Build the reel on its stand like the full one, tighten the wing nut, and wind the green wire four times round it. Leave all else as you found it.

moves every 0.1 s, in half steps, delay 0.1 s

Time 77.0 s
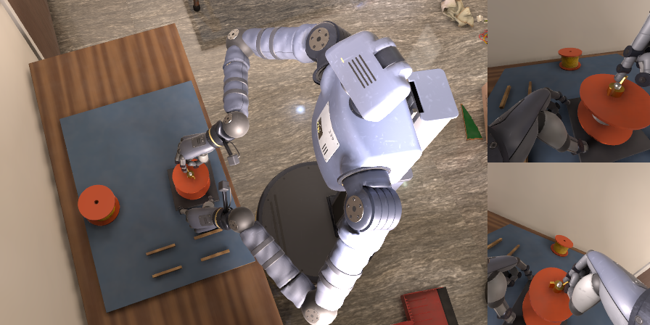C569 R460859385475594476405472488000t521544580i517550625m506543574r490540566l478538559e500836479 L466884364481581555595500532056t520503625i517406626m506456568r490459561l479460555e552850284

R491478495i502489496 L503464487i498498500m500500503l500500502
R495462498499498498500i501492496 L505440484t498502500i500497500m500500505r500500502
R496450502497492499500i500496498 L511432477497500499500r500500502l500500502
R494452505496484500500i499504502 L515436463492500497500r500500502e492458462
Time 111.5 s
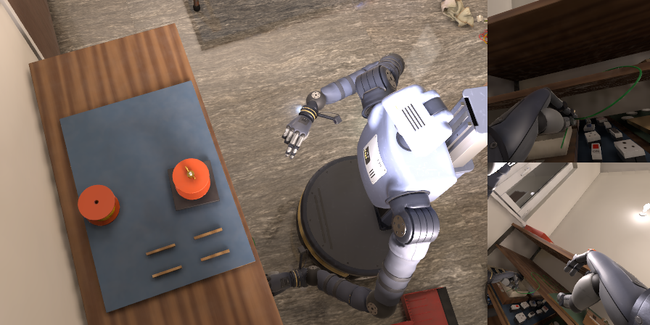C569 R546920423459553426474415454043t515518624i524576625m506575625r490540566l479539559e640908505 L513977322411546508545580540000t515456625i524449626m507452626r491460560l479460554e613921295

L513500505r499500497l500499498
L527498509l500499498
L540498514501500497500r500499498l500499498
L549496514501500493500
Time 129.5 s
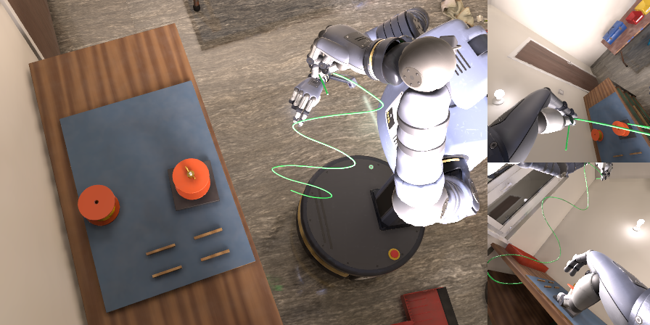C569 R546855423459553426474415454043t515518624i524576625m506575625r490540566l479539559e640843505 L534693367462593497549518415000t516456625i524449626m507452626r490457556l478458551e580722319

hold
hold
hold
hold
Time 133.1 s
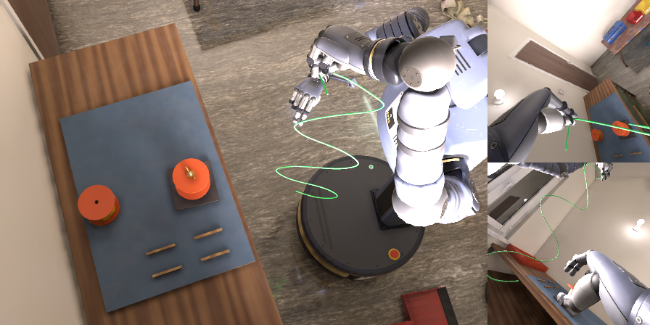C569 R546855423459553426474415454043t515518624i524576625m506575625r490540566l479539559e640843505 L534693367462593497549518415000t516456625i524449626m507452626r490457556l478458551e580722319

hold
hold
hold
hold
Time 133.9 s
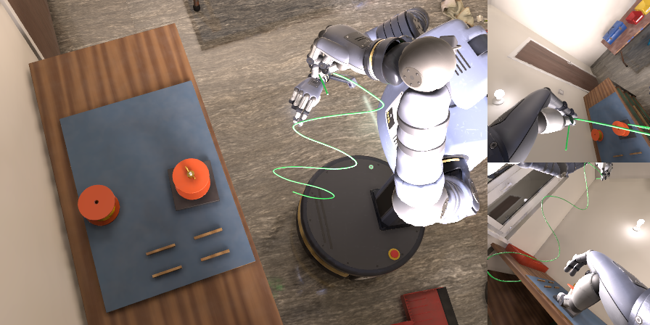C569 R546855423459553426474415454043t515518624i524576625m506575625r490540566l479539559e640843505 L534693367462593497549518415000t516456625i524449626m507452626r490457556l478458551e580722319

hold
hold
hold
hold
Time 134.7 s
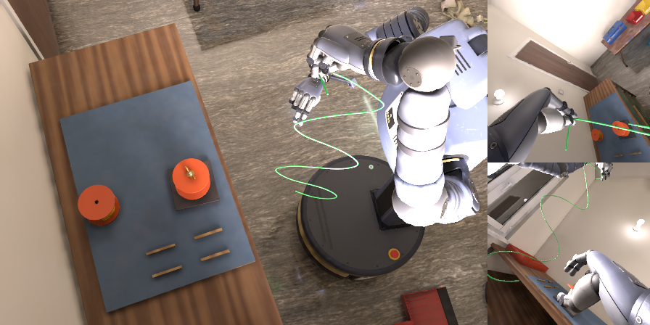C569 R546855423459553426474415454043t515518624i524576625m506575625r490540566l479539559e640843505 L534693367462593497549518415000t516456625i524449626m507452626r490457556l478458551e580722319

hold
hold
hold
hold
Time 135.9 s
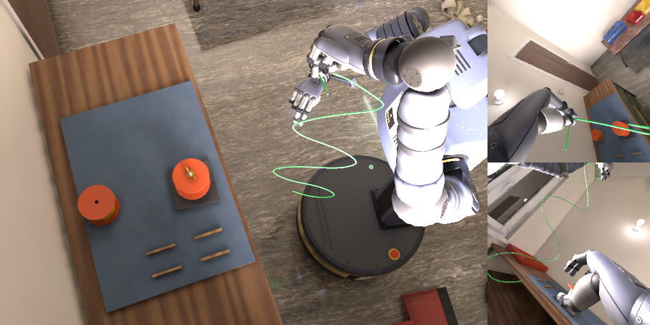C569 R546855423459553426474415454043t515518624i524576625m506575625r490540566l479539559e640843505 L534693367462593497549518415000t516456625i524449626m507452626r490457556l478458551e580722319

hold
hold
hold
hold
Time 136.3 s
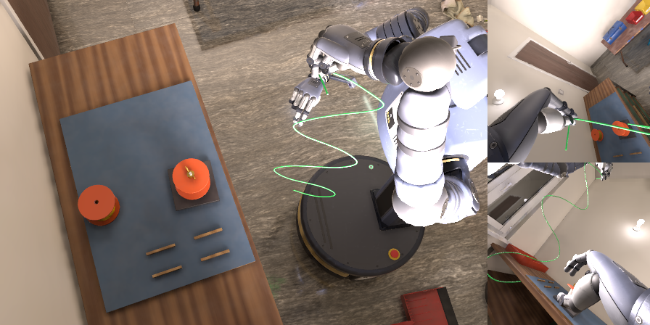C569 R546855423459553426474415454043t515518624i524576625m506575625r490540566l479539559e640843505 L534693367462593497549518415000t516456625i524449626m507452626r490457556l478458551e580722319

hold
hold
hold
hold
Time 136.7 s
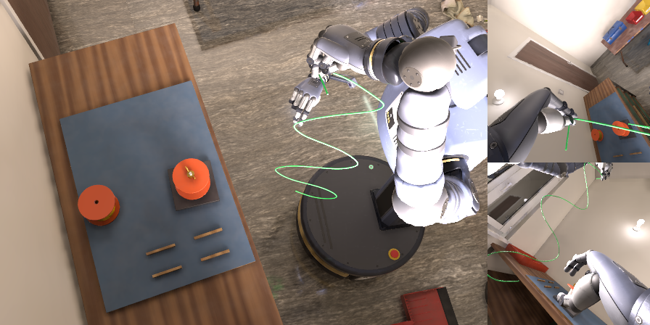C569 R546855423459553426474415454043t515518624i524576625m506575625r490540566l479539559e640843505 L534693367462593497549518415000t516456625i524449626m507452626r490457556l478458551e580722319

hold
hold
hold
hold
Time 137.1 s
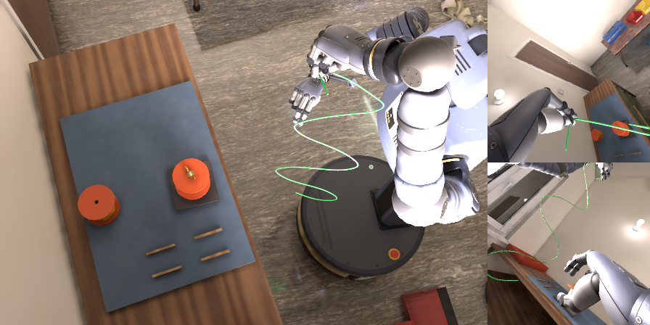C569 R546855423459553426474415454043t515518624i524576625m506575625r490540566l479539559e640843505 L534693367462593497549518415000t516456625i524449626m507452626r490457556l478458551e580722319

hold
hold
hold
hold
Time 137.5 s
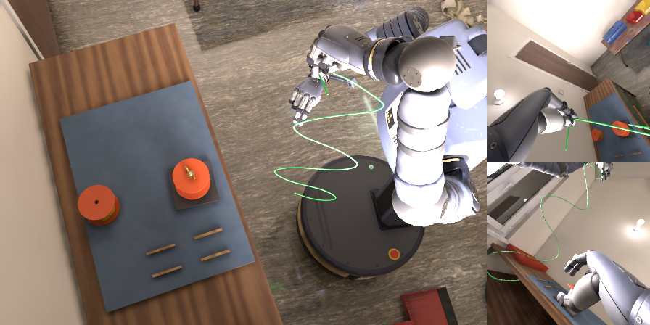C569 R546855423459553426474415454043t515518624i524576625m506575625r490540566l479539559e640843505 L534693367462593497549518415000t516456625i524449626m507452626r490457556l478458551e580722319

hold
hold
hold
hold
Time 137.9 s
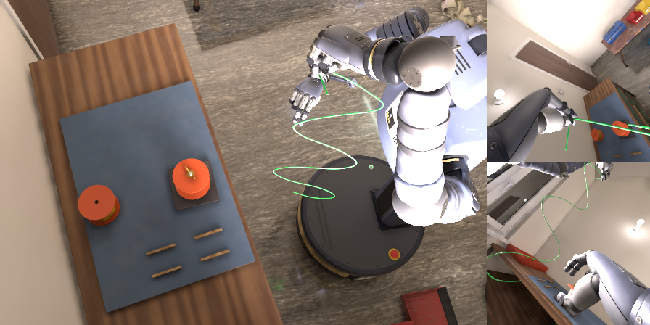C569 R546855423459553426474415454043t515518624i524576625m506575625r490540566l479539559e640843505 L534693367462593497549518415000t516456625i524449626m507452626r490457556l478458551e580722319

hold
hold
hold
hold
hold
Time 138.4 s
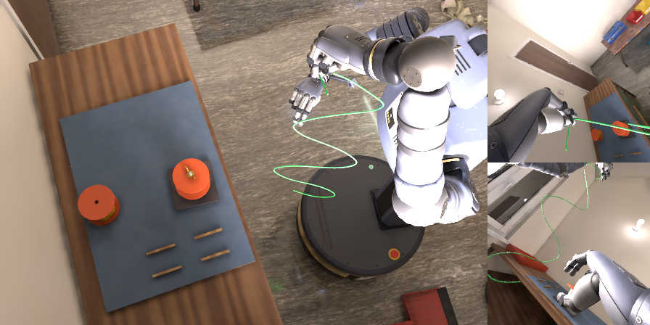C569 R546855423459553426474415454043t515518624i524576625m506575625r490540566l479539559e640843505 L534693367462593497549518415000t516456625i524449626m507452626r490457556l478458551e580722319

hold
hold
hold
hold
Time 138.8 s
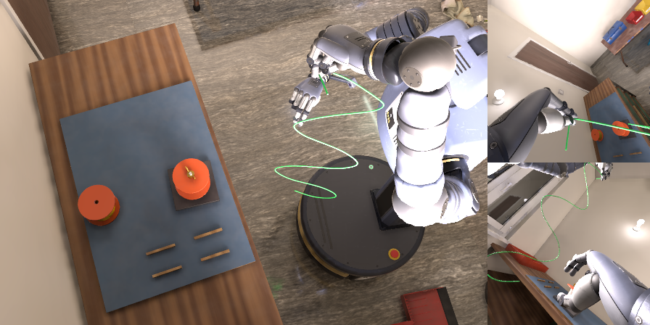C569 R546855423459553426474415454043t515518624i524576625m506575625r490540566l479539559e640843505 L534693367462593497549518415000t516456625i524449626m507452626r490457556l478458551e580722319

hold
hold
hold
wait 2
R508506480506498504500t500501500i500499500
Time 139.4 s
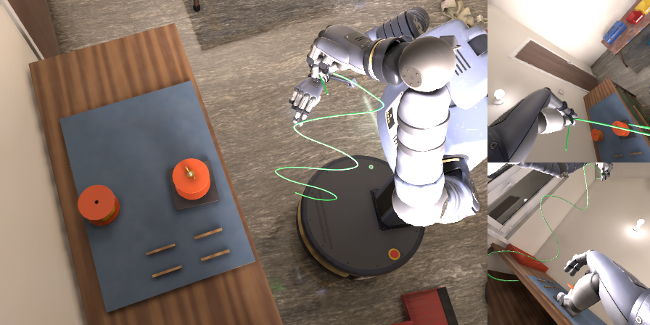C569 R546855423459553426474415454043t515518624i524576625m506575625r490540566l479539559e640843505 L534693367462593497549518415000t516456625i524449626m507452626r490457556l478458551e580722319

R516516456512494507500t500506500i500497500m500497500r500500499
R525524429521488510500t500502500i500498500m500498500r500500501
R530528416526484512500t500506500i500497500m500497500r500500499e427502534
R525522429521488512500t500498500i500500501m500501500r500500501e425500533
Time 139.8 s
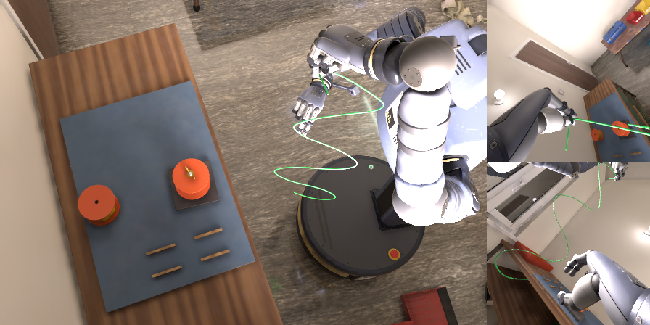C569 R550859411460559430482420442037t515521624i524574625m506573625r490540566l479539559e631844509 L534693367462593497549518415000t516456625i524449626m507452626r490457556l478458551e580722319

R520516450515492508500i500501500m500501500
R517514458512492505500t500497500i500501500m500501500
R515514459512492505500e429498515
R518514455512492507500e457516490
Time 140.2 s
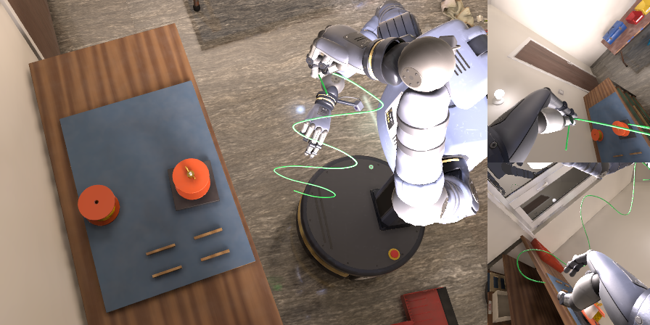C569 R554863400461565435491427432039t515520624i524574626m506574625r490540566l479539559e615844514 L534693368462593497549517415000t516456625i524449626m507452626r490457556l478458551e580722319

R520516450515490508500
R520518446518490509500
R520520446518492509500
R519518448515492508500
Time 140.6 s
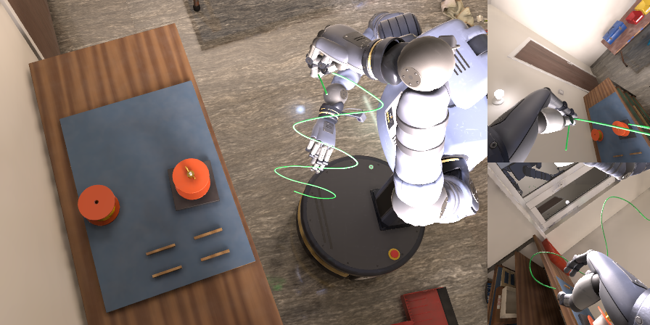C569 R558867389461570440501435424039t515520624i524574626m506574625r490540566l479539559e620855500 L534693367462593497549517415000t516456625i524449626m507452626r490457556l478458551e580722319

R515516454514492506500
R507510474509494505500
hold
hold
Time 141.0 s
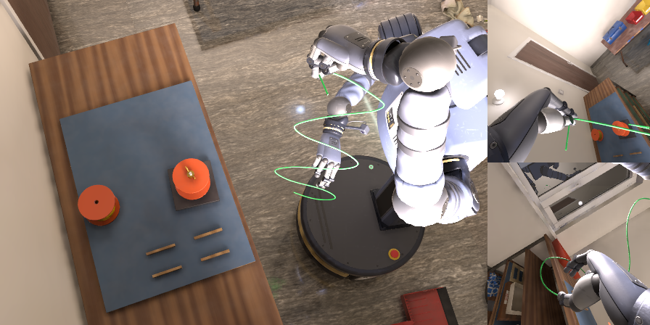C569 R561870381461573444507442419039t515520624i524574626m506574625r490540566l479539559e621860492 L534693367462593497549518415000t516456625i524449626m507452626r490457556l478458551e580722319

hold
R500498500
R499500498t500504500i500495500m500496500 L499500498
R494510496t500505500m500495500
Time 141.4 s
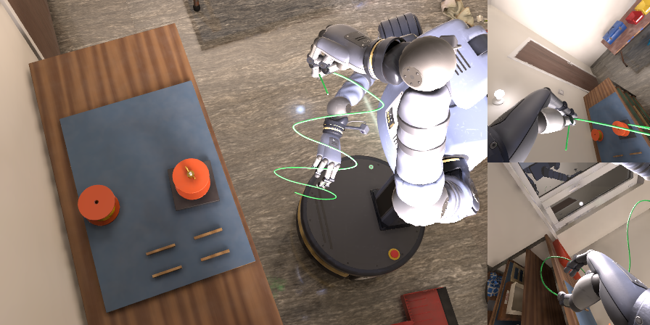C569 R561870381461573444507442419039t515520624i524574626m506574625r490540566l479539559e621860492 L534693368462593497549518415000t516456625i524449626m507452626r490457556l478458551e580722319

R488520493
R480530487t500504499i500498499r500500499
R476536483t500501500i500499500m500499500e479512484
R478536482t500504499i500497499m500498499
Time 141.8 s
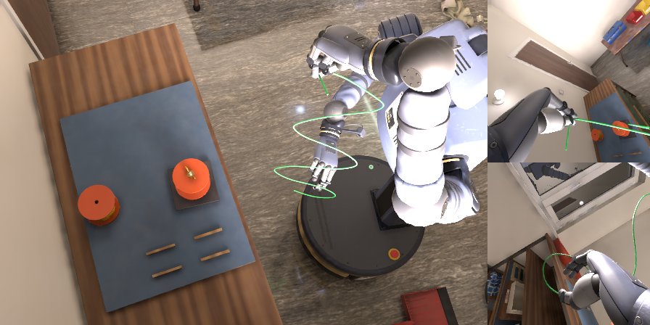C569 R558876379461573444507442419028t515525624i524568625m506569625r490540566l479539559e617862490 L534693367462593497549518415000t516456625i524449626m507452626r490457556l478458551e580722319

R480534483t500508499i499495500m500496499r500500497l500500498
R485528483t500499500i500501500m500500501r500500501l501500500
R488520484t500497501m500501501r500500501
R492516488l500500501
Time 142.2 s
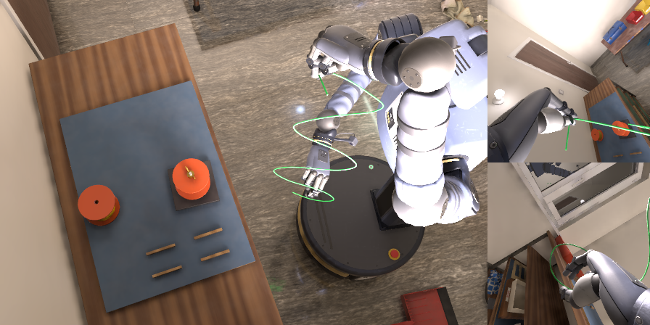C569 R553882375461573444507442419023t515529623i523566625m506567625r490540565l479539558e612864487 L534693367462593497549518415000t516456625i524449626m507452626r490457556l478458551e580722319

R494512492i500501500m500501500l500500501
hold
R499502498
hold
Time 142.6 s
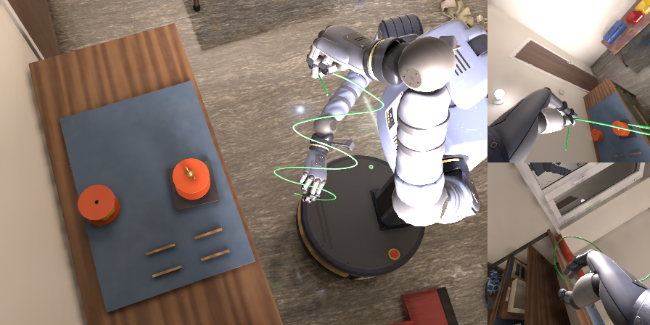C569 R552884373461573444507442419029t515525624i524569625m506569625r490540566l479539560e611864486 L534693367462593497549518415000t516456625i524449626m507452626r490457556l478458551e580722319

hold
hold
hold
hold
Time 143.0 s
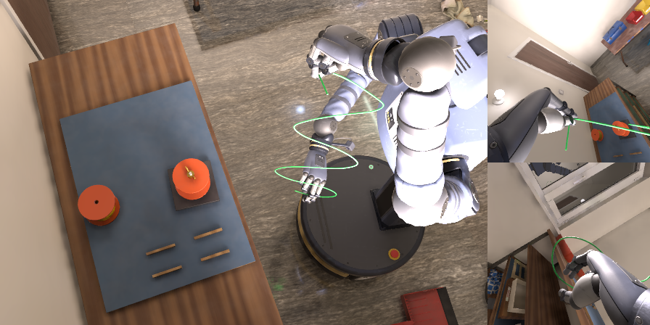C569 R552885373461573444507442419029t515525624i524569625m506569625r490540566l479539560e611864486 L534693367462593497549518415000t516456625i524449626m507452626r490457556l478458551e580722319

hold
hold
hold
hold
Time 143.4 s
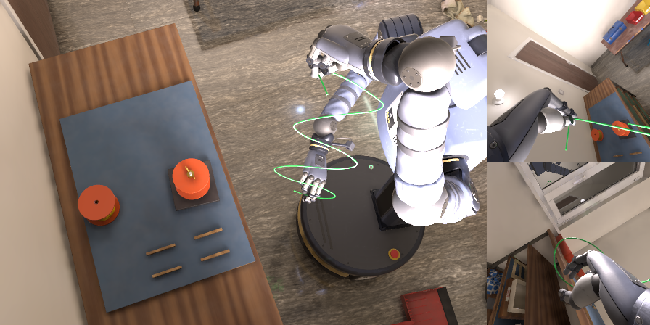C569 R552885373461573444507442419029t515525624i524569625m506569625r490540566l479539560e611864486 L534693367462593497549518415000t516456625i524449626m507452626r490457556l478458551e580722319

hold
hold
hold
hold
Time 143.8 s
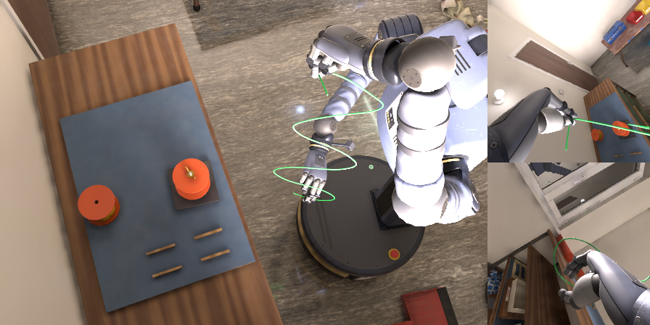C569 R552885373461573444507442419029t515525624i524569625m506569625r490540566l479539560e611864486 L534693367462593497549518415000t516456625i524449626m507452626r490457556l478458551e580722319

hold
hold
hold
hold
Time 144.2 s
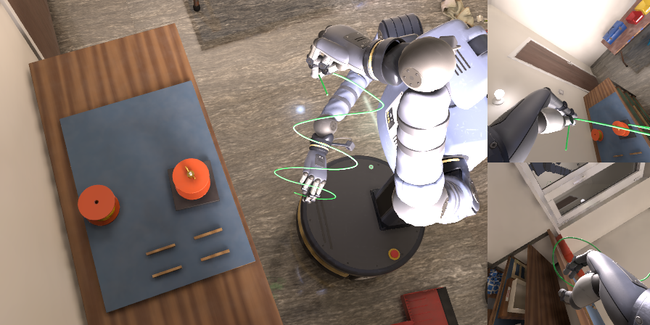C569 R552885373461573444507442419029t515525624i524569625m506569625r490540566l479539560e611864486 L534693367462593497549518415000t516456625i524449626m507452626r490457556l478458551e580722319

hold
hold
hold
hold
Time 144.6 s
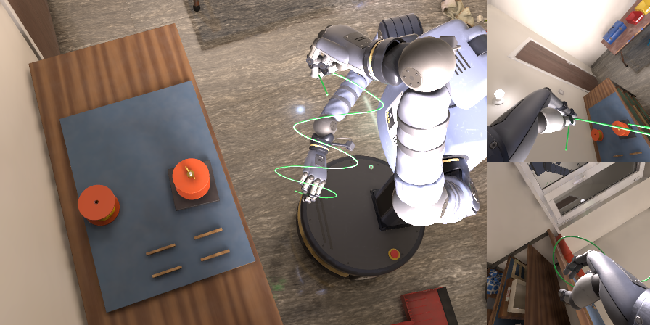C569 R552885373461573444507442419029t515525624i524569625m506569625r490540566l479539560e611864486 L534693367462593497549518415000t516456625i524449626m507452626r490457556l478458551e580722319

hold
hold
hold
hold
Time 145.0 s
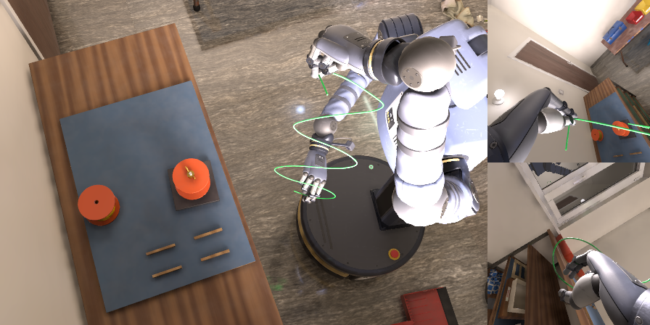C569 R552885373461573444507442419029t515525624i524569625m506569625r490540566l479539560e611864486 L534693367462593497549518415000t516456625i524449626m507452626r490457556l478458551e580722319

hold
hold
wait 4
Rt500502500i500499500m500498500
R499502498t500506500i500496500m500495500
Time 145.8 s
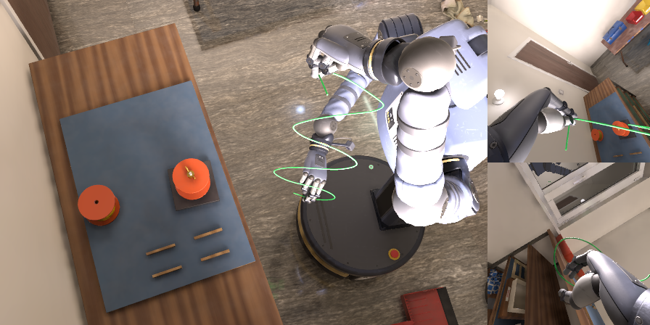C569 R552885373461573444507442419028t515525624i523569625m506568625r490540566l479539560e611864486 L534693367462593497549518415000t516456625i524449626m507452626r490457556l478458551e580722319

Ri500496500m500495500
Rt500505500i500496500m500495500
Rt500504500i500496500m500494500
Rt500504500i500496500m500495500
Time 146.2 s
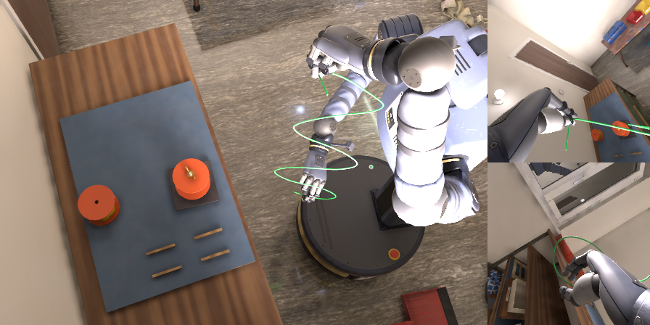C569 R552885373461573444507442419016t515532624i524564625m506562626r490540566l479539560e611864486 L534693367462593497549518415000t516456625i524449626m507452626r490457556l478458551e580722319

Rt500504500i500496500m500494500
Rt500504500i500495500m500494500
Rt500505500i500495500m500494500
Rt500505500i500495500m500494500
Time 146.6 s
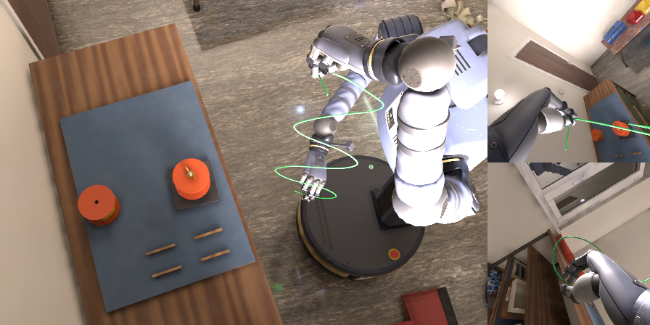C569 R552885373461573444507442419005t515537625i524558625m506555626r490540566l479539560e611864486 L534693367462593497549518415000t516456625i524449626m507452626r490457556l478458551e580722319

Rt500505500i500495500
Rt500505500i500495500m500494500
Rt500506500i500495500
Ri500494499
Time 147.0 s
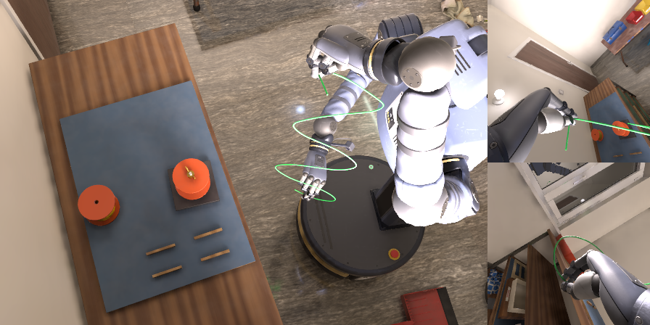C569 R552885373461573444507442419000t515540625i524554626m507550627r490540566l479539560e611864486 L534693367462593497549518415000t516456625i524449626m507452626r490457556l478458551e580722319

Rt500507499i500493499
Rt500508497i499495498m499494497
Rt501516494i497493497m499490495r500500498l500500498
Rt502524490i496490496m498487493r500500497
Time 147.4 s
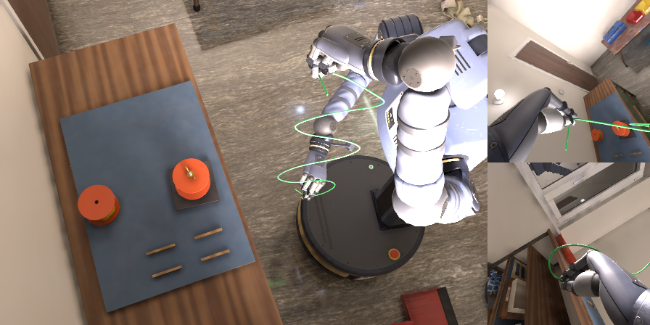C569 R552885373461573444507442419000t515541625i524551625m507549627r490540566l479539559e611864486 L534693367462593497549518415000t516456625i524449626m507452626r490457556l478458551e580722319

Rt502525490i496489496m498487493l501500497
Rm497489493r500500497l501501497
Ri497489495r500500497
Rr500500497l501500498
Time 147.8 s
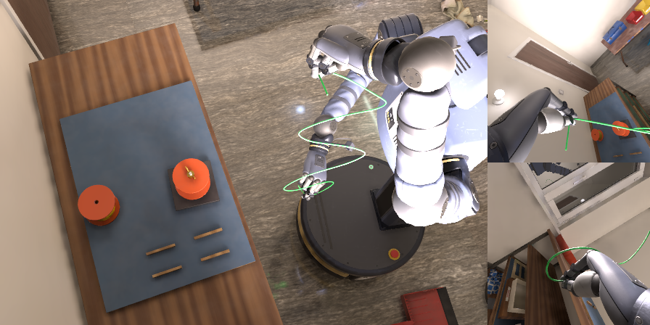C569 R552885373461573444507442419000t516543625i523551626m507547626r490540562l479540556e611864486 L534693367462593497549518415000t516456625i524449626m507452626r490457556l478458551e580722319

Rr500500497l500500498
Rl500500498
Rt501522490r500501497l500500498
Rl500501498
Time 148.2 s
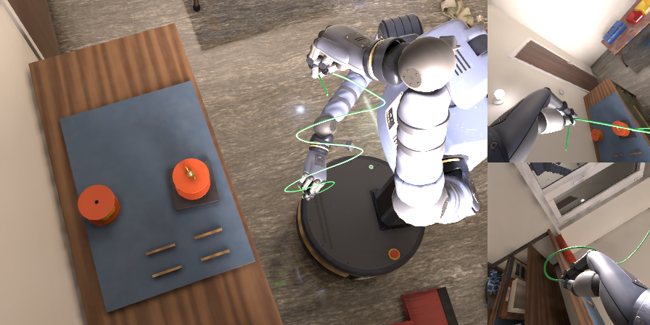C569 R552885373461573444507442419000t516544625i524552626m508548626r490540559l479540553e611864486 L534693367462593497549518415000t516456625i524449626m507452626r490457556l478458551e580722319

hold
Rr500501498
Rl500501499
Rr499501499
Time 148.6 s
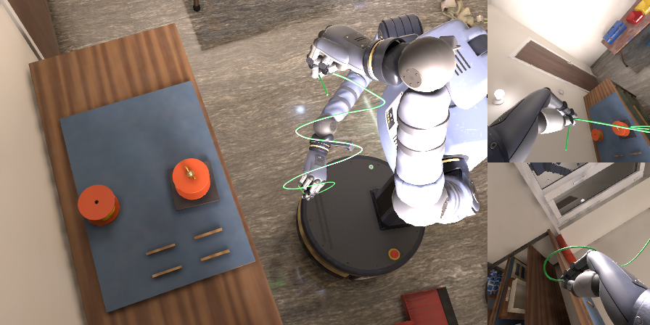C569 R552885373461573444507442419000t516544625i524551626m508547626r490541557l478541552e611864486 L534693367462593497549518415000t516456625i524449626m507452626r490457556l478458551e580722319

Rr499502499
hold
hold
hold
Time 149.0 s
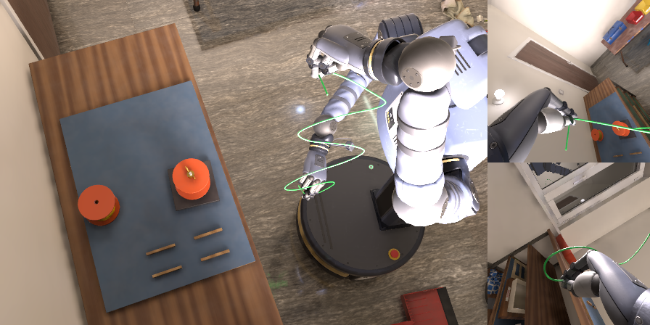C569 R552885373461573444507442419000t516544625i524551626m508547626r490543556l478542551e611864486 L534693367462593497549518415000t516456625i524449626m507452626r490457556l478458551e580722319

hold
hold
hold
hold
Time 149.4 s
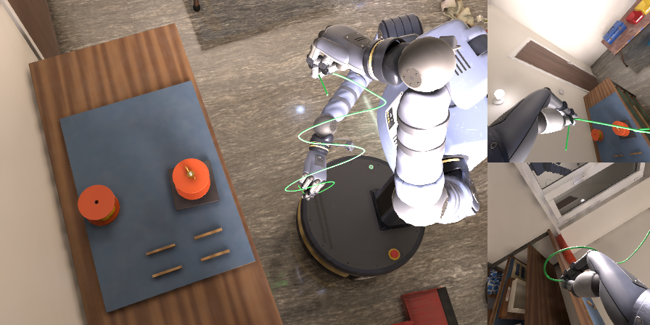C569 R552885373461573444507442419000t516544625i524551626m508547626r490543556l478542551e611864486 L534693367462593497549518415000t516456625i524449626m507452626r490457556l478458551e580722319

hold
hold
hold
hold
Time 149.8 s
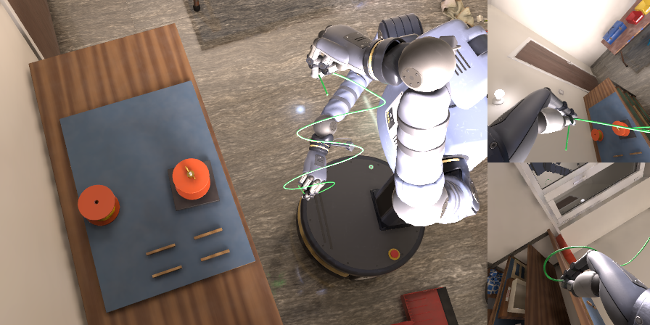C569 R552885373461573444507442419000t516544625i524551626m508547626r490543556l478542551e611864486 L534693367462593497549518415000t516456625i524449626m507452626r490457556l478458551e580722319

hold
hold
hold
R499500503500502500500 L501498497
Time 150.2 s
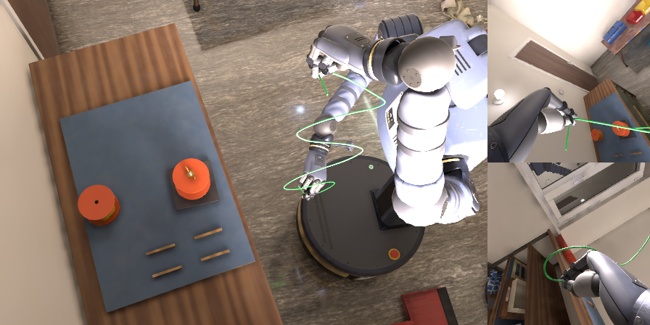C569 R552885373461573444507442419000t516544625i524551626m508547626r490543556l478542551e611864486 L534693367462593497549518415000t516456625i524449626m507452626r490457556l478458551e580722319

R500506513496506497500 L505492484499502507500
R500512527493514495500 L513484467499502516500
R501518542489522492500 L523474446499504525500e523506451
R500522554484526490500 L528466430498506532500e529510441
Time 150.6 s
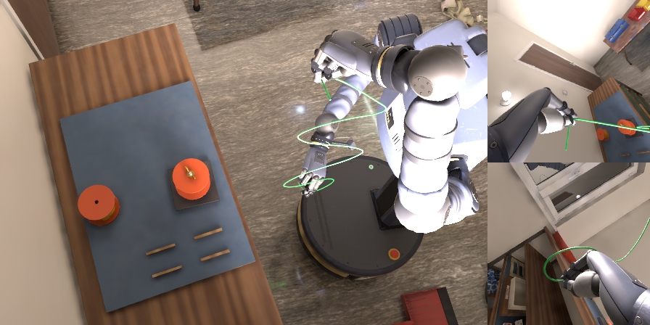C569 R552887379458572444497438422000t516544625i524551626m508547626r490543556l478542551e615862491 L536689361452588498545522414000t516456625i524449626m507452626r490457556l478458551e583723313

R501524560484530490500 L529464423497506535500e529514441
R498528563486532489500 L525464425497506535500e526516445
R496528564483530488500e448454562 L524466426499506534500e523518448
R495526563483530488500e469464542 L524466426499506534500e523520451
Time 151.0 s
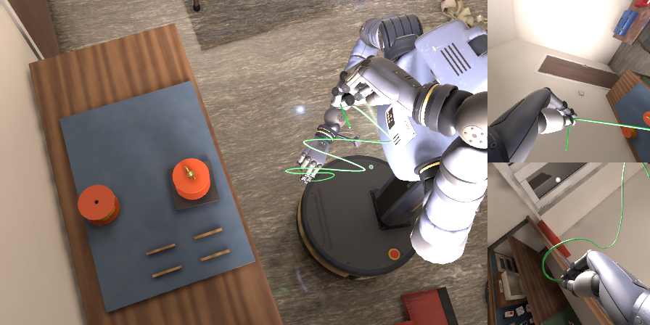C569 R551893393451569446474430434000t516544625i524551626m508547626r490543556l478542551e607852506 L541681344430572499534532411000t516456625i524449626m507452626r490457556l478458551e589727300

R497526562484532490500 L523466424496506533500e523522455
R499524561484532490500 L527466424497506535500
R501524560484530490500 L530466425497506535500
R499526561484530490500 L525466425497506535500
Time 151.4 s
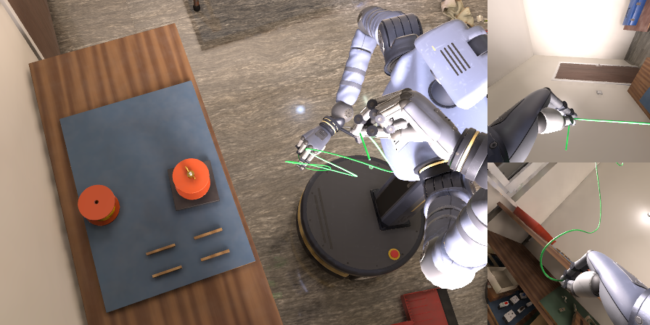C569 R551898407445566450455425451000t516544625i524551626m508547626r490543556l478542551e609847511 L546672327414551502520537409000t516456625i524449626m507452626r490457556l478458551e593731290

R496526560483530488500 L521466425497506535500
R496526560483532488500 L520468428498504532500
R499526561486532489500 L518476442500504527500
R499528561486530489500 L514482460498504519500
